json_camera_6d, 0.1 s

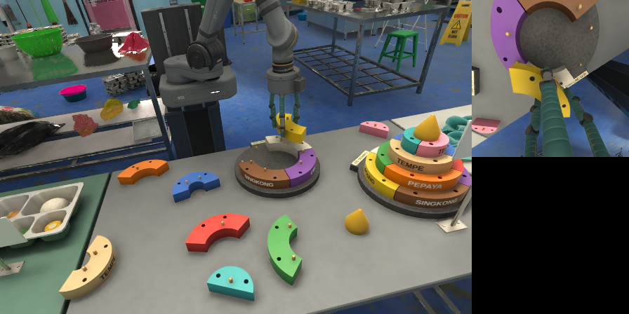R 167 -104 923, 12 81 57, -95 25 -16, 67. Base. Camera 582, -10 -81 -57
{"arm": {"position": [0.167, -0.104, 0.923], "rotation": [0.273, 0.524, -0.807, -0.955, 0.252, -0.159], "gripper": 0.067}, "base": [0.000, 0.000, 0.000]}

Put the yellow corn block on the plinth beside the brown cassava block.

{"arm": {"position": [0.119, -0.094, 0.920], "rotation": [-0.027, 0.575, -0.818, -0.994, 0.075, 0.085], "gripper": 0.058}, "base": [0.000, 0.000, 0.000]}
